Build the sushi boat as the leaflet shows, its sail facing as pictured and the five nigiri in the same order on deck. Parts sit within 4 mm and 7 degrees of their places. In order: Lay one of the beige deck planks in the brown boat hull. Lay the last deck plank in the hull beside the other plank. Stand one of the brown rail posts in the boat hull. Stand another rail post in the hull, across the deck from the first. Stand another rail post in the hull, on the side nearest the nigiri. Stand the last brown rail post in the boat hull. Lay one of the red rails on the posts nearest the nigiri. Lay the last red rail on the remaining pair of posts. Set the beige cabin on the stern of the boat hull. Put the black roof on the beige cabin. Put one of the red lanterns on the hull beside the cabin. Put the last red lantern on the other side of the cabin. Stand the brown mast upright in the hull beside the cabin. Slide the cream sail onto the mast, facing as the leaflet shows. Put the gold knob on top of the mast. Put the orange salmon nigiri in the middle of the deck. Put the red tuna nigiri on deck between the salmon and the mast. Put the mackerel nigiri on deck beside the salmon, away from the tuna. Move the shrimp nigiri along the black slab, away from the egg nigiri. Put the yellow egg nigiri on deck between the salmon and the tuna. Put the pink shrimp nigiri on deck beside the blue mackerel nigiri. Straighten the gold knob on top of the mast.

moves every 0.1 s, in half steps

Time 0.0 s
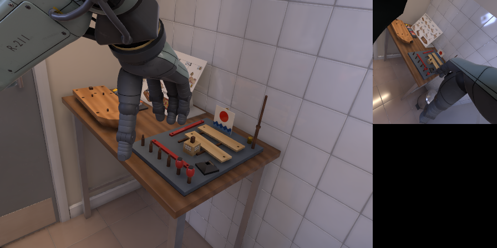C528 R492553342500600500533500594115t519487648i527625649m505626650r484626645e413532338

hold
R500496500
R500486500e500486500
R498474500e500474500
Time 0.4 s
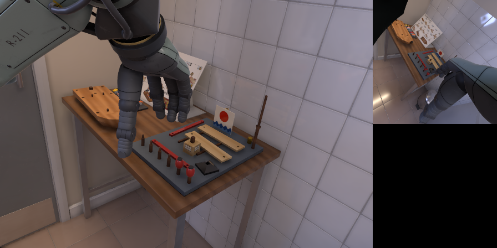C528 R492551342500600500533500594115t519487648i527625649m505626650r484626645e414531338

R498462502e500464500
R498454502e500456500
R500448500e502450500
R500450500e502452500
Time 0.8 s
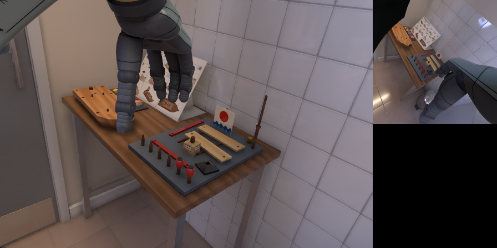C528 R492540342500600500533500594115t519487648i527625649m505626650r484626645e414521338

R500456500e500458500
R500460500e500460500
R500462500e500460500
R500460500e500460500
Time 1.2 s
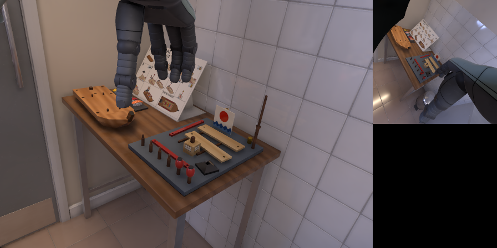C528 R492531342500600500533500594115t519487648i527625649m505626650r484626645e414512337

R500460500e500462500
R498464500e500466500
R498464500e500464500
R500462500e500462500
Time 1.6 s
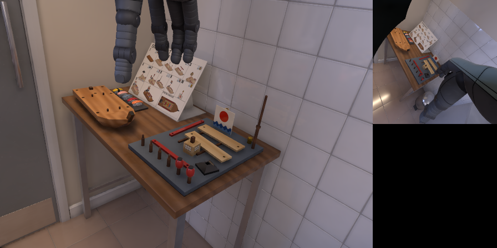C528 R492523342500600500533500594115t519487648i527625649m505626650r484626645e414504337

R500464500e500464500
R500464502e500466500
R500468502e500468500
R500478500e498474502
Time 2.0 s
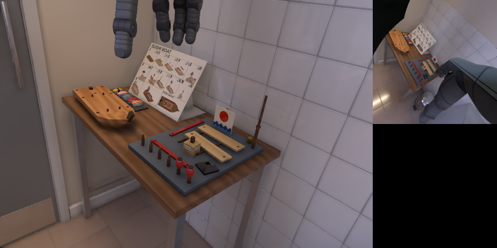C528 R492515342500600500533500594115t519487648i527625649m505626650r484626645e414496338

Re498486502
hold
hold
hold
hold
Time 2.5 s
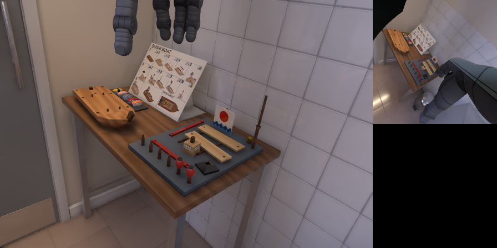C528 R492515342500600500533500594115t519487648i527625649m505626650r484626645e413494338

hold
B500500497
B500500491
B500500483
B500500476
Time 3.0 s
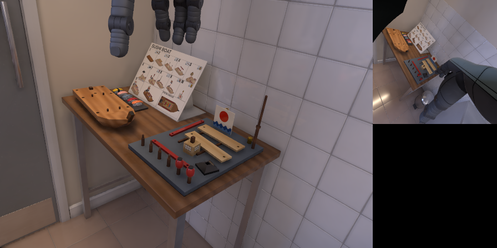C528 R492515338500600500536500593115t519487648i527625649m505626650r484626645e413494335

B500500470
R498498498 B500500465
R498498498 B500500459
B500500454
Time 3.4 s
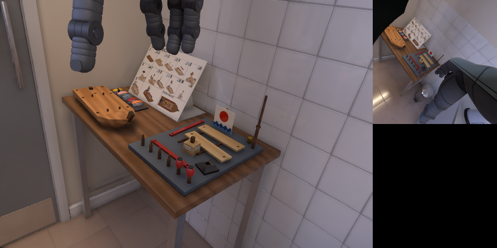C528 R489515318500600500545500589115t519487648i527625649m505626650r484626645e411494324

B500500450
R498500498 B500500446
B500500442
B500500439
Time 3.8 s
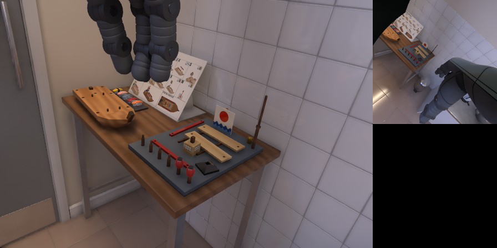C528 R481515289500600500560500580115t519487648i527625649m505626650r484626645e405494308

B500500437
B500500435
B500500433
B500500433
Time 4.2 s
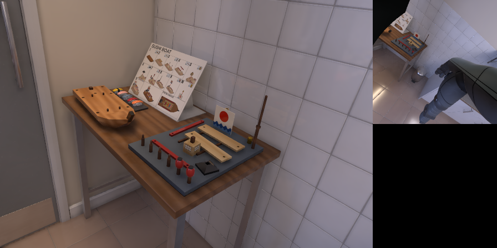C528 R465515257500600500575500566115t519487648i527625649m505626650r484626645e394494291

B500500433
B500500434
B500500436
B500500439
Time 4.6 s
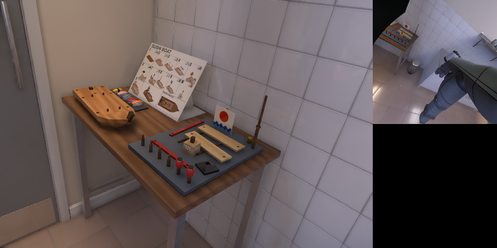C528 R442515227500600500587500550115t519487648i527625649m505626650r484626645e380494275

B500500442
B500500444
B500500448
B500500453
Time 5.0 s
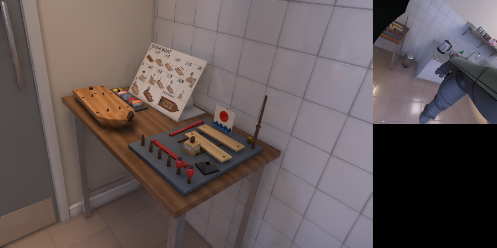C528 R418515207500600500594500534115t519487648i527625649m505626650r484626645e365494265

B500500459
R502500502 B500500464
B500500470
B500500476
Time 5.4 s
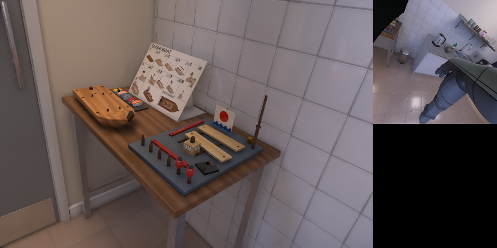C528 R401515196500600500597500523115t519487648i527625649m505626650r484626645e355494260

R502498502 B500500482
R504498502 B500500489
B500500496
R502500502 B504500501
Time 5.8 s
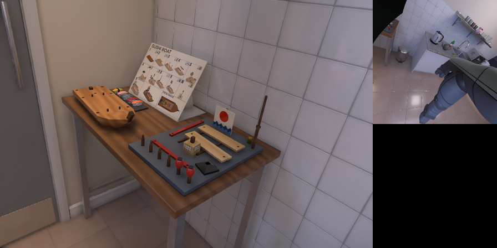C528 R395515193500600500598500519115t519487648i527625649m505626650r484626645e352494258

B513500505
B523500509
B531500513
B539501516
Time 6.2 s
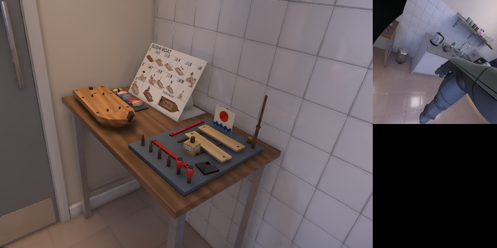C528 R407515196501600500598499521115t519487648i527625649m505626650r484626645e363494261

B546501518
B552501519
B555501520
B558501522
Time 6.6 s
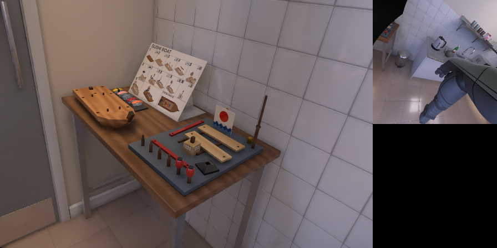C528 R439515208500600500596500527115t519487648i527625649m505626650r484626645e390494269

B559501522
B558501522
B555501521
B551501520
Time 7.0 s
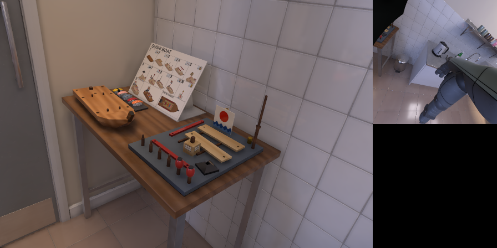C528 R475515223500600500594500534115t519487648i527625649m505626650r484626645e421494280

B546501518
B539501515
B531501511
B523500507
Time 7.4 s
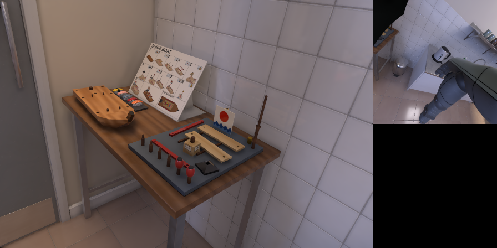C528 R499515235500600500592500538115t519487648i527625649m505626650r484626645e442494290

B514500504
hold
hold
B500500500
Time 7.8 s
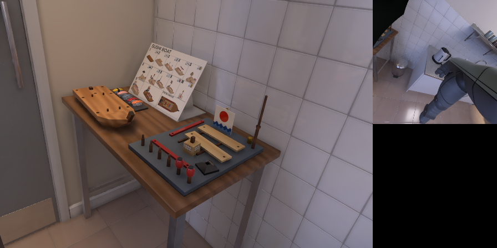C528 R502515236500600500592500539115t519487648i527625649m505626650r484626645e446494291

Ri499500500m500497500
Ri497500500m500477497r500485501
Ri495500500m501444479r500454492
Ri494500499m502436451r502429461
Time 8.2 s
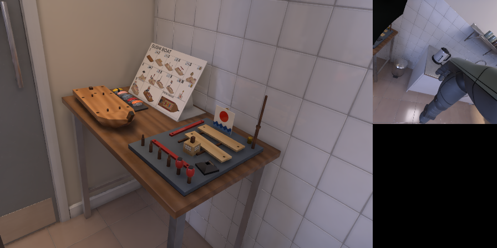C528 R503515237500600500592500539104t519487648i524625649m505594644r484603645e446494291

Rm502458448r503444442
Rm502486466r503475451
hold
Rm500499496r500499492
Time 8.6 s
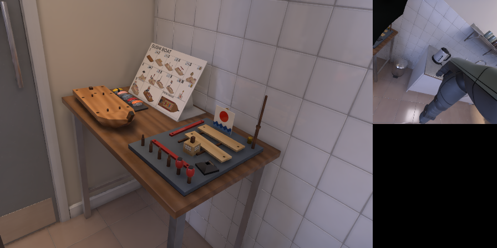C528 R502515236500600500592500539081t520487647i520620650m508553591r487548585e446494291

Rt500501500i499501500r500500495
R509506511t500504501i499497500m500500499
R522514524t500507501i500494500r500501498
R542526544502498498500t500509501i500491500
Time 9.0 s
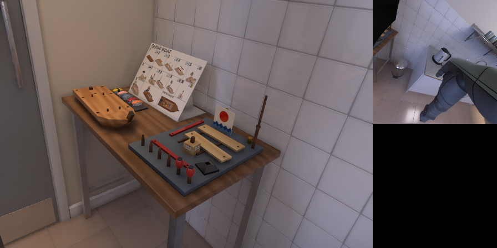C528 R504517239500600500592500539074t520491648i519616650m508552590r487548580e447497293

R560538562t500510500i500491500
R571546575502498498500t500510500i500490500
R575548582504498496500t500510500i500490497
R572550585504498496500t500510499i500490491
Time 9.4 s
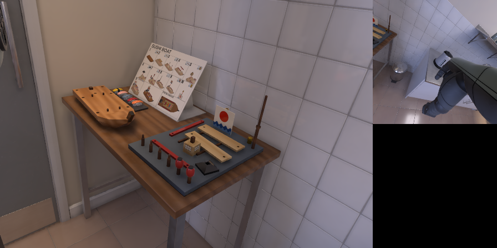C528 R520526255502600502591497541054t520504649i520602649m508553590r487548580e455510302

R566550589t500510495
R559548592502498498500t500511488i500496492
R555546598504496496500t501508487i501496492
R548546603t500501495i502496493
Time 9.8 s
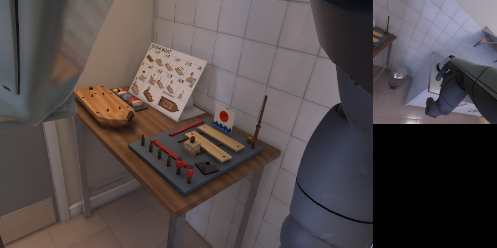C528 R534537275504600504591495542035t520519638i520593637m508553590r487548580e460524314

R540546606502496498500t501501495i501498496
R532544610502494498500t500503497i500499501
R524542611t500501498i500501500
R515540614502496500500i500501500
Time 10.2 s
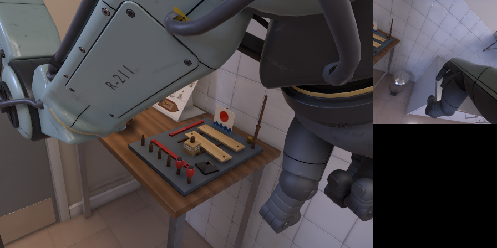C528 R542547300504600505589494545032t521521634i521592635m508553590r487548580e462537329

R509538615500496500500t500500499i500500499
R501536617500496500500t500500498
R493532618502494500500
R487532617500494500500
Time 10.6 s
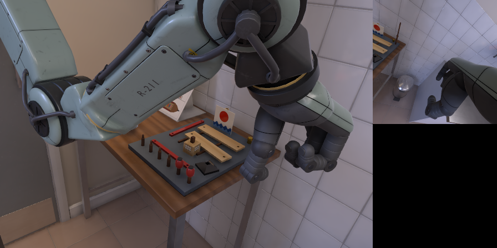C528 R542555326504600505588494548033t521520632i521592634m508553590r487548580e459549345

R485532617500494502500
R483530619
R483528617500496500500
R481530617500494500500
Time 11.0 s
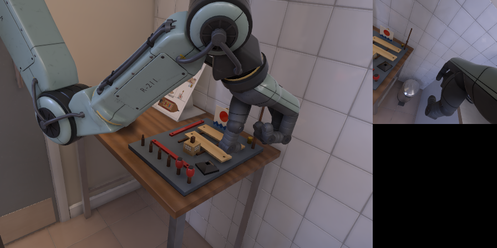C528 R539562353504600504586495551033t521520632i521592634m508553590r487548580e452558361

R481530617500494502500
R481530617500494502500
R483530617500494502500
R483528617500496500500
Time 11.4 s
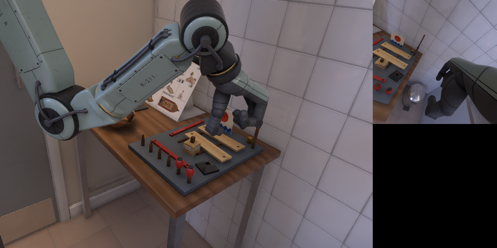C528 R535569379502600502584497554033t521520632i521592634m508553590r487548580e444564373

R481528619500496500500
R481530619500494500500
R481530617500494500500
R481530617500496500500
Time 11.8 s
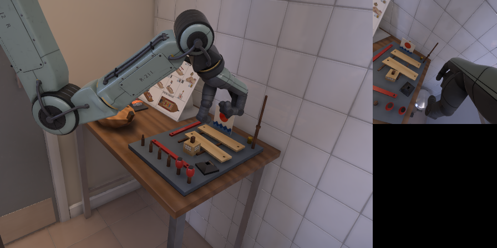C528 R530575405501600501582498557033t521520632i521592634m508553590r487548580e437567383

R483530617500496500500
R481530619500494502500
R481528617
R484534609502496500500
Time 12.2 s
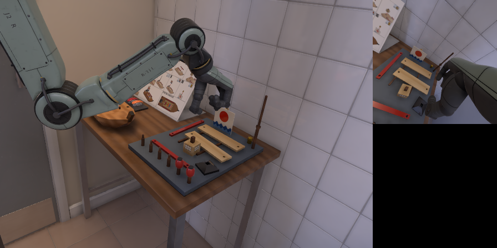C528 R526582432500600500580500560033t521520632i521592634m508553590r487548580e433568390

R484542601502494500500
R489552577
R493560552500498498500
R498560526
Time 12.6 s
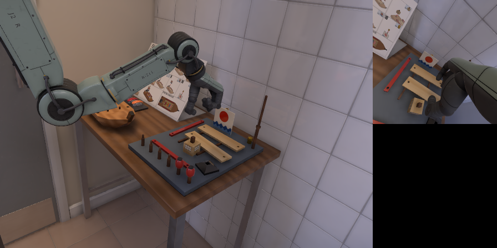C528 R523593450500600499578500562033t521520632i521592634m508553590r487548580e431568394

R501550508
R502530500
R500510498
hold
